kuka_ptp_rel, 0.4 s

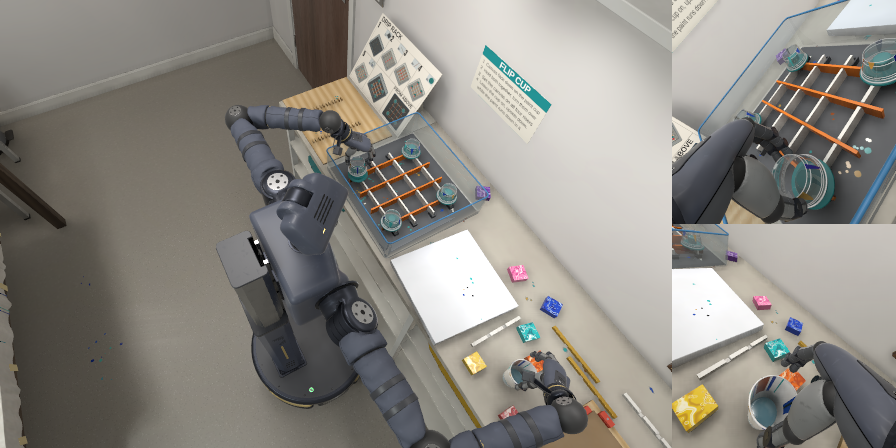R joints 56 92 -51 81 122 -71 -31, 455 -529 124, -10 24 -97, 92 38 0, 86, tips 15 -4 125, 23 97 126, 6 97 125, -10 40 66, -21 39 59. L joints 90 94 -83 133 85 -59 16, 409 322 108, 0 0 -100, -91 42 0, 50, tips 15 -6 125, 24 -71 126, 7 -70 125, -10 -41 58, -22 -41 52. Torso joints 630. Base. Camera -96 -465 1274, 23 44 -87, 89 -46 0

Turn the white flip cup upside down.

R: PTP_REL {A1 -1.95, A2 -0.09, A3 -1.83, A4 -0.35, A5 1.81, A6 2.99, A7 -2.27}
R: GRIP(85.9)
L: PTP_REL {A1 -1.88, A2 -1.93, A3 -1.13, A4 -0.30, A5 -3.86, A6 -0.08, A7 1.73}
L: GRIP(34.9)
